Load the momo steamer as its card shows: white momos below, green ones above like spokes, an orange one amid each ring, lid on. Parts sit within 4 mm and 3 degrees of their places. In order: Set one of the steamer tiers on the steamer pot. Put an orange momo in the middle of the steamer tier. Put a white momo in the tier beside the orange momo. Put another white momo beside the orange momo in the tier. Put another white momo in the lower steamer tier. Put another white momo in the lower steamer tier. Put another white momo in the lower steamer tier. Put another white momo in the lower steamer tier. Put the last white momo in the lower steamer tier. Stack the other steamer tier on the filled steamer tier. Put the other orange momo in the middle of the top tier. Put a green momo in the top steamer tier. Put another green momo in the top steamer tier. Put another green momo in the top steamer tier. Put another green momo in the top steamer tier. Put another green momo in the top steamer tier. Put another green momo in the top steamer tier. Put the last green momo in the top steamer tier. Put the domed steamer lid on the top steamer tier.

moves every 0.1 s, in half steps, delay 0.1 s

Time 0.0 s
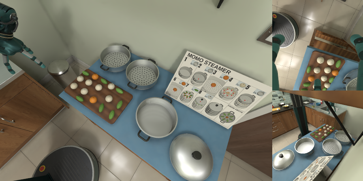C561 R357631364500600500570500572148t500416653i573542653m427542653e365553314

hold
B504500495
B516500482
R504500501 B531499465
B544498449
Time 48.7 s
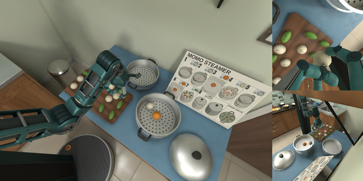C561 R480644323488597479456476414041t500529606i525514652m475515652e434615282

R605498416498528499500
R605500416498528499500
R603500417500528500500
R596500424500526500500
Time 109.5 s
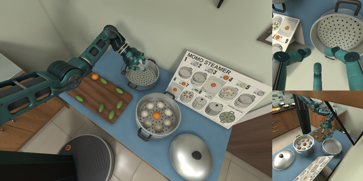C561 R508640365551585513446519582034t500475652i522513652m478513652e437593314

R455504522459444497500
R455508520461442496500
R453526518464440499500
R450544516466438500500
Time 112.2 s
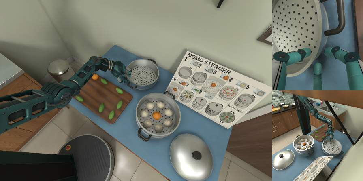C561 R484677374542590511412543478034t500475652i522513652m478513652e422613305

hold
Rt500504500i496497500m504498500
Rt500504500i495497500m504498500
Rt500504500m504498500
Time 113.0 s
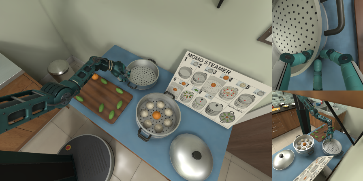C561 R484677374542590510412543478013t500484652i512507653m486508653e422613305

Rt500499500i499500499m505497500
Rm505497500
Rm505497500
Rm505497500
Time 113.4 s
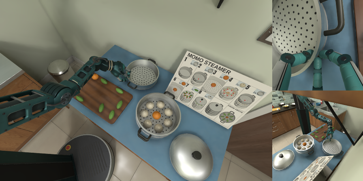C561 R484677374542590510412543478009t500484653i511506652m492505653e422613305

Rt500512494i486492491m514492490
Rt500524486i473484479m527485476
Rt500533479i466480468m534480463
Rt500531479i469482471m534481465
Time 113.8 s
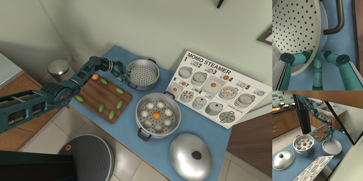C561 R484678374541590510412543478001t500485652i505503649m495503651e422613305

Rm533481466
hold
Rt500530480
hold
hold
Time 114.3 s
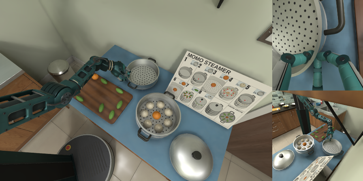C561 R484678374541591510412542478000t500486652i505503649m495503651e422612305

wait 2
R501496498
hold
R500498500
hold
R500488500
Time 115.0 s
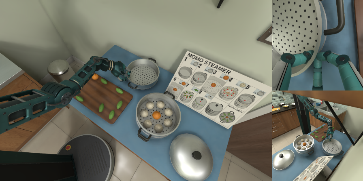C561 R485678374541591510412542478000t500486652i505503649m495503651e422612305

R500474500
R498460499
R498448499
R498452499
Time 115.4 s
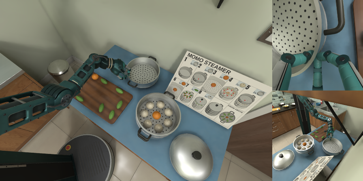C561 R484672374541591510412542478000t500486652i505503649m495503651e422614304

hold
R500492500
hold
hold
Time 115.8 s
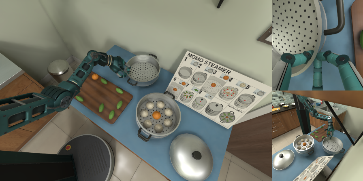C561 R484667374541591510412542478000t500486652i505503649m495503651e421615303

R500490500
R498480499501500496500
R500464497
R501450490
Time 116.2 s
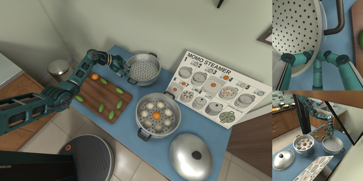C561 R484665374542590510412543478000t500486652i505503649m495503651e421615303

R505436475
R508428457500502500500
R514422433
R518422413
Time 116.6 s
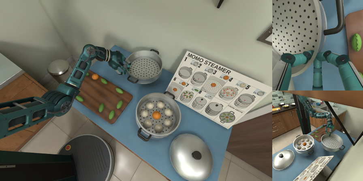C561 R486652367541591510412542479000t500486652i505503649m495503651e421618299

R520428402500502500500
R520438399
R521456397
R521472397499502502500
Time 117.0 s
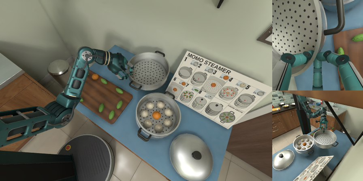C561 R490638348540591510411542480000t500486652i505503649m495503651e422624289

R521486397
R521496397
R521504397500502500500
R521506397
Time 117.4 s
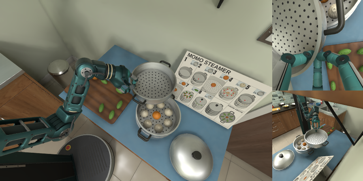C561 R494636326539592510410540480000t500486652i505503649m495503651e423629278

R520508399500502500500
R518510400
R518510410500502500500
R515510423
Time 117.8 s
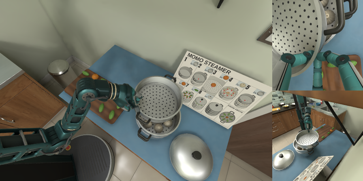C561 R498638305537592509410538481000t500486652i505503649m495503651e421633266

R511506447498500499500
R506502468
R502500486
hold
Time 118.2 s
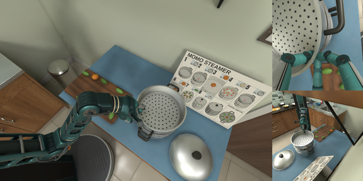C561 R500639295537593509409538481000t500486652i505503649m495503651e420635261

hold
hold
hold
hold
hold
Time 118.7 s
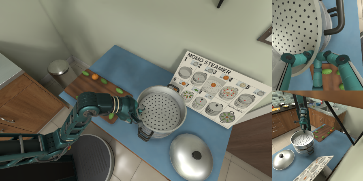C561 R500640295537593509409538481000t500486652i505503649m495503651e419635261

R500500500
hold
hold
hold
R498504499502500501500
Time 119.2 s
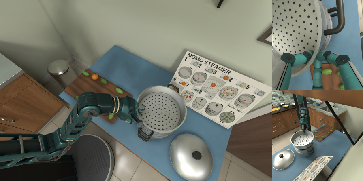C561 R500640295537593509409538481000t500486652i505503649m495503651e419635261

R500512497502502504500
R500516497
R498516499
R498512499
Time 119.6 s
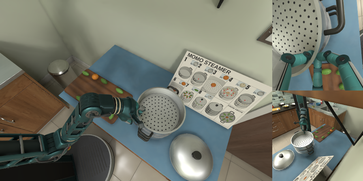C561 R500642295534594509408535482000t500486652i505503649m495503651e419635260

R500506500
R500502500
hold
hold
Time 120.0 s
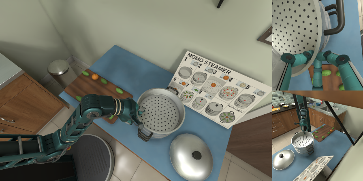C561 R500644295534593509408535482000t500486652i505503649m495503651e418635260

R500502500500498500500t500516492i483490488m519489486
Rt500501500i499500500m501500500
R500502500500500500500t500499500i501500500m499500500
Rt500498500i501501500m499501500
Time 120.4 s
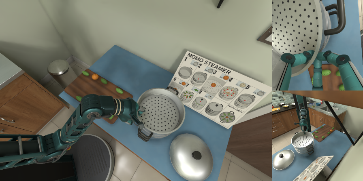C561 R500644295534594509408535481002t500485652i506503649m494504652e418635260

Rt500498499i501501499m499501499
Rt500498499i502501499m499501499
Rt500492500i509505501m489506500
Rt500491501i511507503m488507501
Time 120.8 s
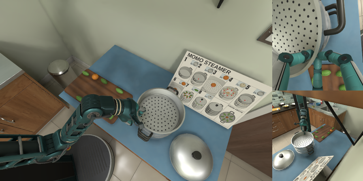C561 R500644295534594509408535482007t500482652i508505649m492505651e418635260

Rt500493501i511506503m489506501
Rt500499500
Rt500501500i504502501m497502500
hold
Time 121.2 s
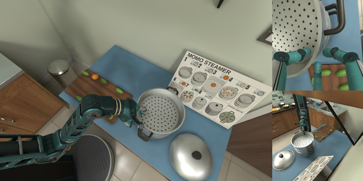C561 R500644295534594509408535482030t500475652i520511652m480512652e418635260

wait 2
R500490500
R500476500
R499456502
R498442506
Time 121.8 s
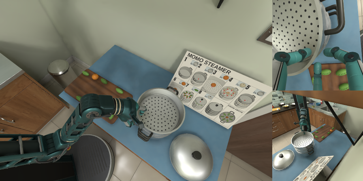C561 R500642295534594509408535482031t500476652i520512652m479512652e419635260

R494440523501504498500
R485452545504510498500
R473472576505516504500
R463488600504520511500
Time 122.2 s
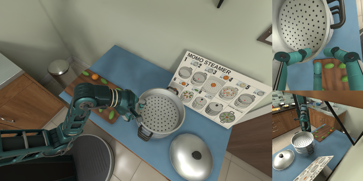C561 R499631299535593509408536485031t500476652i521512652m479512652e425632266

R455498616504522514500
R448502618507524516500
R442502616511524517500
R436504611516524518500
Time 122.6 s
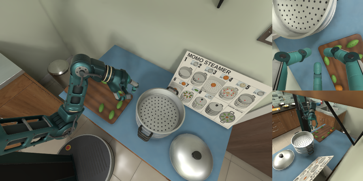C561 R489630322528596508404528501031t500476652i521512652m479512652e427626282

R428514607520524520500
R422528602522524521500
R416550597526524522500
R410568592532522524500
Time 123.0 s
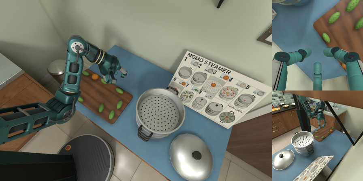C561 R474633344517597516403514521031t500476652i521512652m479512652e424621294

R402582585531520529500
R398586579528520532500
R393588575518522538500
R394588567504520542500
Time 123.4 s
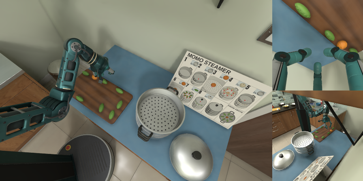C561 R454649363503594534407489536031t500476652i521512652m479512652e416623295

R421574551483516536500
R450560531467510527500
R472542518466506519500
R484528510475504511500
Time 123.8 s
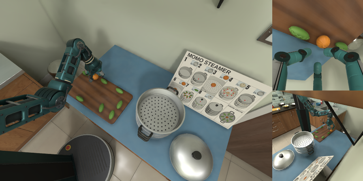C561 R436665374484595526418472550031t500476652i521512652m479512652e414615305

R490514502488502505500
R496504499
R498500499499500502500
hold
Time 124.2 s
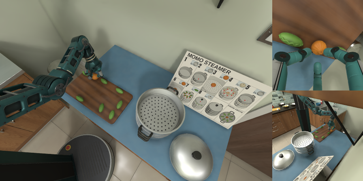C561 R433669375479597515420474554031t500476652i521512652m479512652e415608312

hold
Rt500504500i505503500m496503500
Rt500519496i513507500m488507500
Rt500527487i513507500m487507500
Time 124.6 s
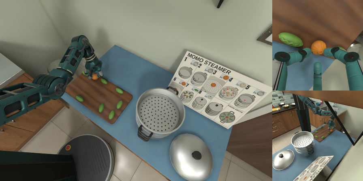C561 R433669375478597514420474554032t500477652i521512652m478512652e416608312

Rt500531478i510506500m490506500
Rt500527475
Rt500521478
Rt500517482
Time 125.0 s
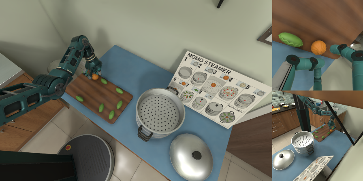C561 R433669375478597515420474554043t500512632i534520652m466520652e416608312

Rt500511482
Rt500506488
Rt500501493
Rt500499495
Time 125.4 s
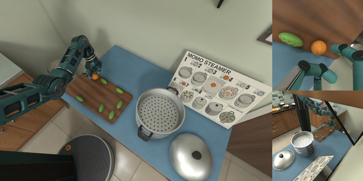C561 R433669375478597515420474554056t500529609i535520652m465520652e416608312

Rt500499496
R500506500t500500496
R500532500
R500558500
R500560500
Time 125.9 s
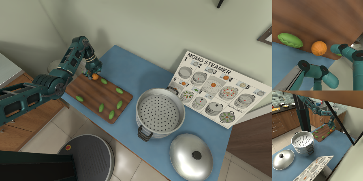C561 R434671375478597515420474554056t500529603i535520652m465520652e416608312

R500542500t500500501
R500520500
Rt500500502
R500500500t500500502
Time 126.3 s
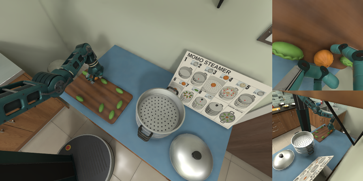C561 R433681375478597514420474554056t500529603i535520652m465520652e416606313

Rt500501502
Rt500501502i492495500m508495500
hold
hold
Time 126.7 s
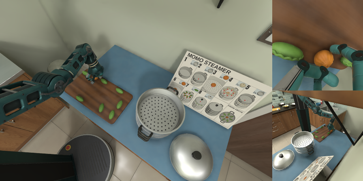C561 R433681375478597515420474554052t500530606i532518652m468518652e416606313

hold
Ri495497500m505497500
Ri493496500m507496499
Ri491495499m508495498
Ri490494498m509495497
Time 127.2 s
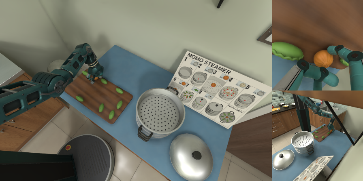C561 R433681375478597515420474554047t500530607i528516654m472516653e416606313

Ri490494497m510494497
Ri490494495m510494496
hold
hold
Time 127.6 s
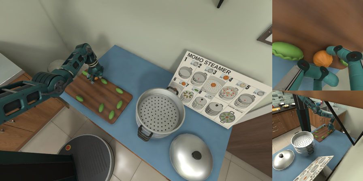C561 R433681375478597515420474554044t500530607i526515653m473515653e416606313

hold
R500480500
R500458500
R500442500
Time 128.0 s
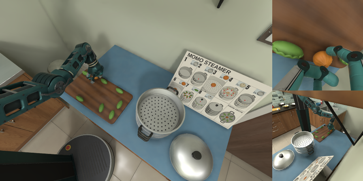C561 R434678375478597515420474554042t500530607i525515652m474515652e416607313

R500438500
R500458500
R498484499
hold
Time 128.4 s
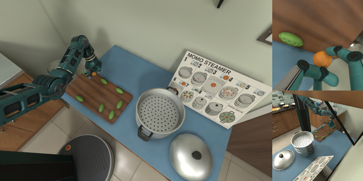C561 R433668375479597515420474554042t500530607i525515652m475514652e416608312

R500500500
R503500500
R511492499507500498500
R527484496515500494500
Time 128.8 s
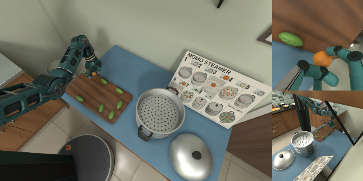C561 R434668375479597515420474554042t500530607i525514651m475514652e416608312

R553472493526500491500
R579456490533498489500
R602442487522498490500
R619432485505498494500
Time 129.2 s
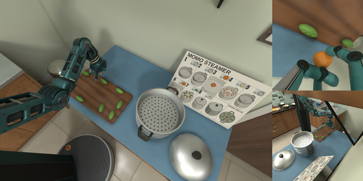C561 R446661374485593533418470548042t500530607i525514651m475514652e418615304

R629428480493498496500
R628430472487498500500
R625428464486500501500
R622426454487498503500
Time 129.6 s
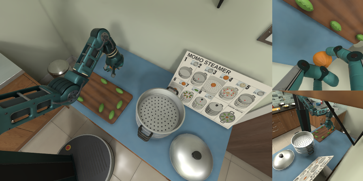C561 R473646369486595528417473549042t500530607i525514651m475514652e432607306

R619430443489498504500
R614440436490498502500
R607454428490498502500
R601468420492498504500
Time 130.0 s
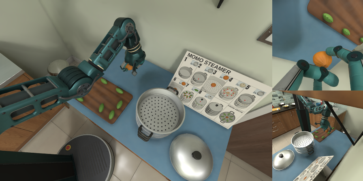C561 R497633356483597520417475549041t500530607i525514651m475514652e449592307

R594482409495498503500
R586492400496498502500
R576498394496498502500
R569500390496498502500
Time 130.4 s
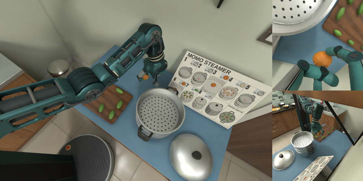C561 R517630337480597515417475549042t500530607i525514651m475514652e461584299

R558512384497498503500
R549524382499498502500
R540542387500498500500
R531556401499498502500
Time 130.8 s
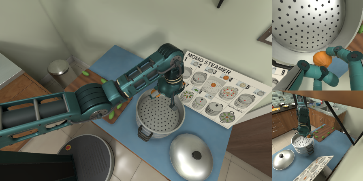C561 R528633313478597514416474548041t500530607i525514651m475514652e469586286

R520560426
R512556455
R505548478
R501536493
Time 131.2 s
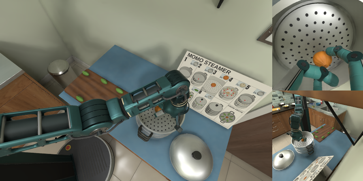C561 R532645299477596513416473547042t500530607i525514651m475514652e470592276

R500524500
R500514500
hold
R500502500
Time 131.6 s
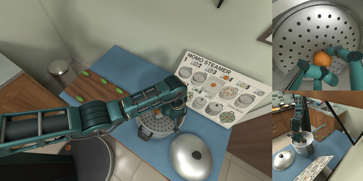C561 R532649299477596513416474548041t500530607i525514651m475514652e469594276

hold
hold
Ri511506500m489506500
Ri512507499m488507499
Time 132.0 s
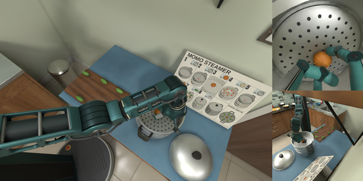C561 R532650299477597513416474548042t500530607i525514651m475514652e469594276

hold
Ri508505500m492505500
Ri502501501m498501501
Ri499499502m501500502
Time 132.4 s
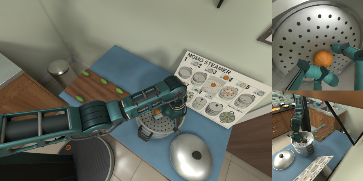C561 R532650299477597513416474548061t500530607i537522651m463521651e469594276

Rm502499501
hold
hold
R493490505500498497500
